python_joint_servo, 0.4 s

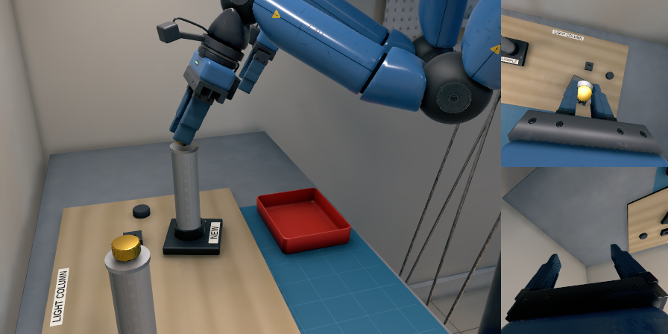R joints 17 -4 125 6 -94 -10, 472 -313 205, 47 -4 -88, 9 100 0, 94. L joints -26 21 95 -17 -93 -147, 604 35 217, 47 9 -88, 20 -98 0, 27. Torso joints 790. Base. Camera 563 737 484, -9 -90 -43, -100 10 0
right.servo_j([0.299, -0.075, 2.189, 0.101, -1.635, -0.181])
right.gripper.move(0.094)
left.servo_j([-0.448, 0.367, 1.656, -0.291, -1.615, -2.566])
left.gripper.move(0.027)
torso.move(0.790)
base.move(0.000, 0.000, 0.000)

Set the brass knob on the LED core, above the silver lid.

right.servo_j([0.299, -0.074, 2.189, 0.101, -1.635, -0.181])
left.servo_j([-0.448, 0.368, 1.654, -0.291, -1.616, -2.566])
left.gripper.move(0.037)
